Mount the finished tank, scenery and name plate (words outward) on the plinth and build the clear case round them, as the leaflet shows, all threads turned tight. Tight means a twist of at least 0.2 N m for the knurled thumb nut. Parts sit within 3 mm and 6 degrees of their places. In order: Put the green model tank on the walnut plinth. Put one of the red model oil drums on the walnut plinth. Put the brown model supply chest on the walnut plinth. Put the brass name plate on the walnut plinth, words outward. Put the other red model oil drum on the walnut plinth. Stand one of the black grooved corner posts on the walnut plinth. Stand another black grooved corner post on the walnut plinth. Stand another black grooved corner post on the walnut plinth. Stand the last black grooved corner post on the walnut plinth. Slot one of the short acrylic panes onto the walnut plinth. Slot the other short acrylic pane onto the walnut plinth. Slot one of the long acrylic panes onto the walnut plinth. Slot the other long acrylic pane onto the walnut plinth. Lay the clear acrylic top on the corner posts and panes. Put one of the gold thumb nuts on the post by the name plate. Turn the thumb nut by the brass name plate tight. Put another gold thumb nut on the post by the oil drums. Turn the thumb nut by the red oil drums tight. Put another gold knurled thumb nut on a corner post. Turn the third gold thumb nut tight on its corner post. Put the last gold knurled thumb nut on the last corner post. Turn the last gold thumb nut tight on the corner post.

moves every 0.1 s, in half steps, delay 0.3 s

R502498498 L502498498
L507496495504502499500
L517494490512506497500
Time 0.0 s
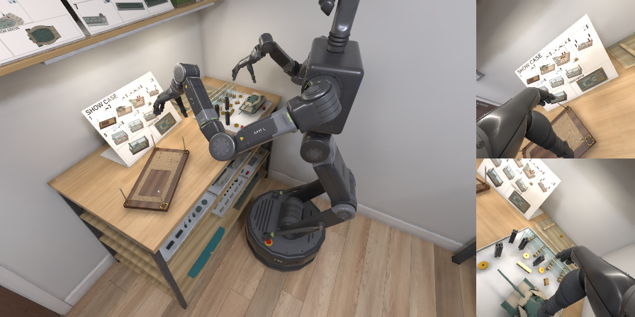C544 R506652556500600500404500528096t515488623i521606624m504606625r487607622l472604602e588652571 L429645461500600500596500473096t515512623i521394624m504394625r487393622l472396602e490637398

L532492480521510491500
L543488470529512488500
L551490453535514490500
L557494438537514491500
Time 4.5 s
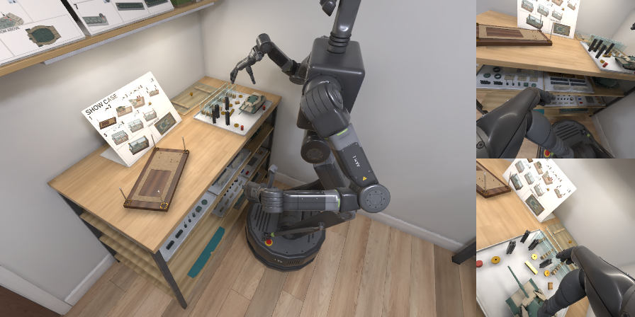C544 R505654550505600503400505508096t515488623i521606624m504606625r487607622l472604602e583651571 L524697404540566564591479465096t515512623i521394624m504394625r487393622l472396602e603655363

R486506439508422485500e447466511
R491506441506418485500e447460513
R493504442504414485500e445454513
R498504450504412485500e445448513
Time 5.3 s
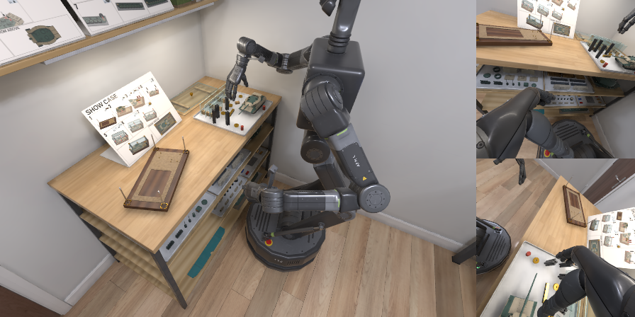C544 R501656528512596524444527421096t515488623i521606624m504606625r487607622l472604602e562637575 L524697404540566564591479465096t515512623i521394624m504394625r487393622l472396602e604655363

R501492496492430487500e465426508
R500488502488436487500e471422508
R499486508486444488500e476426505
R498484514485452490500e482428504
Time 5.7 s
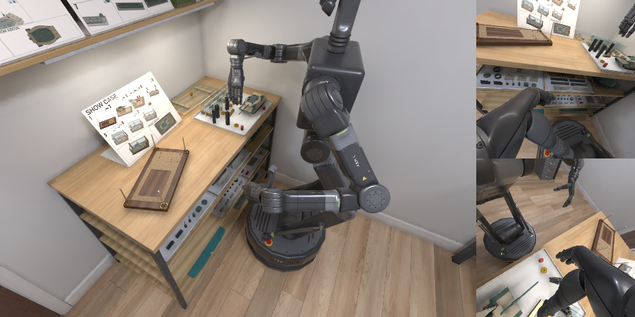C544 R501656522506596529499529404096t515488623i521606624m504606625r487607622l472604602e553624577 L524697404540566564591479465096t515512623i521394624m504394625r487393622l472396602e604655363

R494482519483460492500e488432503
R493478521483466494500e490432501
R491478521483472496500e498436502
R491478521484478500500e500442502
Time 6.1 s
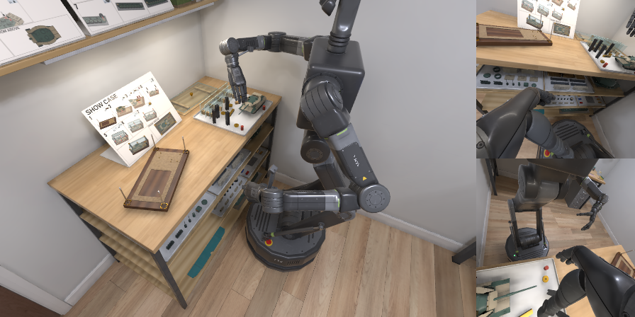C544 R501654523503597523539520410096t515488623i521606624m504606625r487607622l472604602e548608578 L524697404540566564591479465096t515512623i521394624m504394625r487393622l472396602e604655363

R489478522484484502500e502450502 Le500502498
R491478521486488502500e504456499
R490478519488490502500e504464499
R492484515490492503500e504472499 L500500500
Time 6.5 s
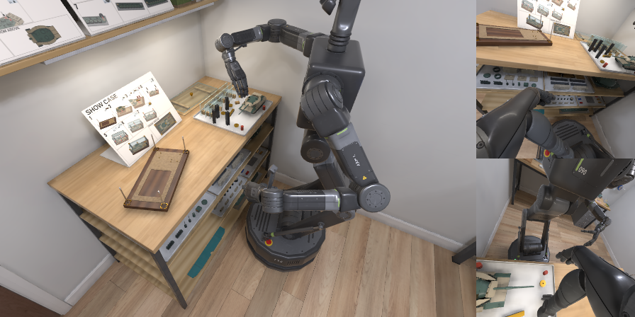C544 R500650527502599511557508418096t515488623i521606624m504606625r487607622l472604602e546595578 L524697404540566564591479465096t515512623i521394624m504394625r487393622l472396602e604654363

R491488511492496503500e504476499
R495494507496498501500e500486498
R496496502
hold
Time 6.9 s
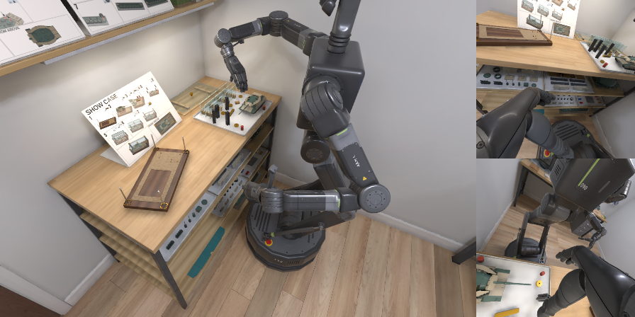C544 R498646530499600502563502422096t515488623i521606624m504606625r487607622l472604602e547588578 L524697404540566564591479465096t515512623i521394624m504394625r487393622l472396602e604654363

hold
hold
R500496500e502516504 L498496500
R500486500500498500500e503566508 L498486500e496470472
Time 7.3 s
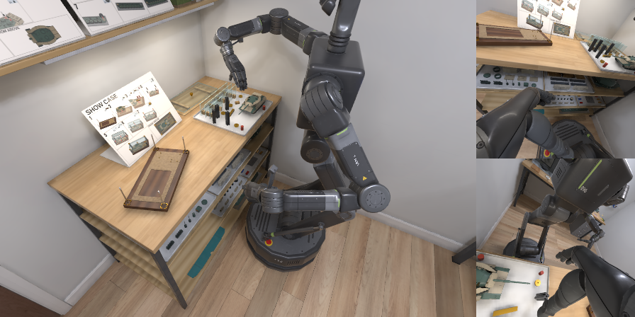C544 R498645531499600501564501423096t515488623i521606624m504606625r487607622l472604602e547586578 L524697404540566564591479465096t515512623i521394624m504394625r487393622l472396602e604654363

R498472500e500600502 L498472500e494442450
R498466502e497598488 L500464500e493426446
R496470502500502500500e493584477 L500468500e493436457
Re493576473 Le492454465
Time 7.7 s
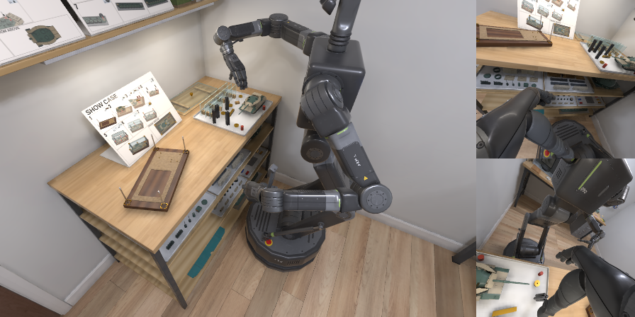C544 R498643531499600500565501424096t515488623i521606624m504606625r487607622l472604602e547591579 L524695404540566564591479465096t515512623i521394624m504394625r487393622l472396602e603653361

hold
R500498500e497522490
hold
hold
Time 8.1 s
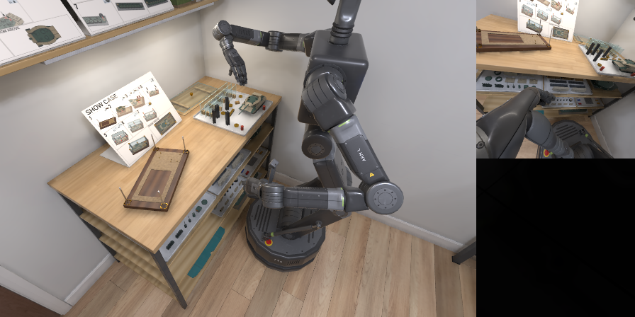C544 R497638531499600500564501423096t515488623i521606624m504606625r487607622l472604602e546609575 L524690404540566564591479465096t515512623i521394624m504394625r487393622l472396602e602640352

L498498502
Rt500499500i500501500
Rt500494498i500507497m500504498r500502499
Rt500486492i500514492m500512493r500508496l500504497
Rt502480487i500522485m500517488r500516490l499511492
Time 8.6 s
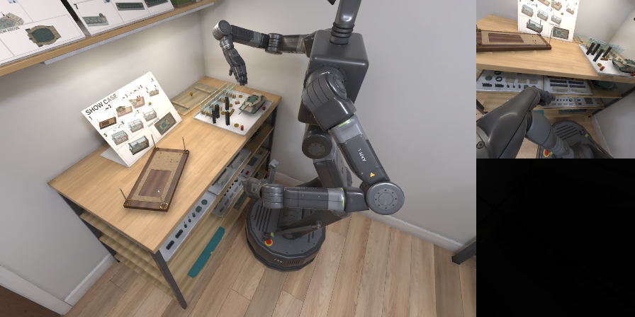C544 R498638531499600501564501423096t515488623i521606624m504606625r487607622l472604602e546612574 L524690404540566564591479465096t515512623i521394624m504394625r487393622l472396602e602639351

Rt501482486m500516488r500518488l499515488
Rt499489491i500512489r500512491l498515486
Rt499495496i500505494m500508494r500507494
Rt499498498m500505496r500505495
